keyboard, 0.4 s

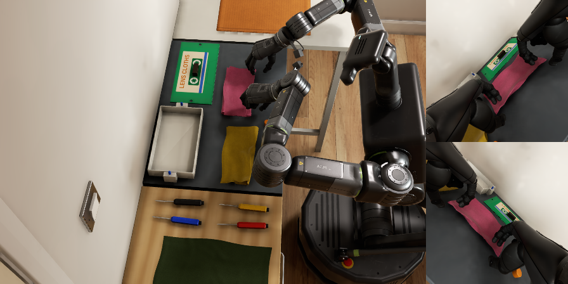R 118 1366 1201, -13 99 -2, -98 -13 -12, 28, tips 15 25 125, 24 69 126, 6 69 126, -10 41 65, -22 39 60. L 96 1365 1042, -12 99 4, 91 13 -39, 29, tips 15 -25 124, 23 -68 125, 6 -69 126, -10 -40 66, -21 -39 60. Base. Camera 1399, -3 84 55, 100 4 0

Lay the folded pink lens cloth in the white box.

R> a13 r12 w2 l3 z6 thumb 0 -2 0 index 0 2 0 middle 0 2 0 L> a12 r12 k1 l3 z5 thumb 0 2 1 index 0 -3 1 middle 0 -3 0
